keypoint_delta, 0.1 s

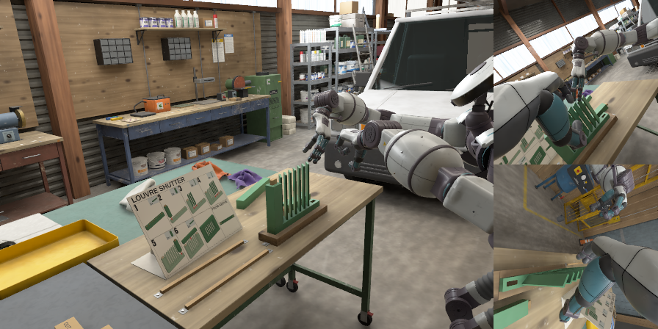R 239 423 1460, -54 84 -3, 8 2 -100, 119, tips 21 -14 152, 30 129 154, 6 130 155. L 324 383 1223, -16 87 47, 30 50 -81, 29, tips 24 -24 133, 24 -92 135, 9 -54 92. Base. Camera 708, -2 30 95, 100 6 0

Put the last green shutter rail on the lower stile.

R500497500502501501498501501t500503501i500498500m500500500 L500500500501502496499498504t500500500i500500500m500500500 B500500500
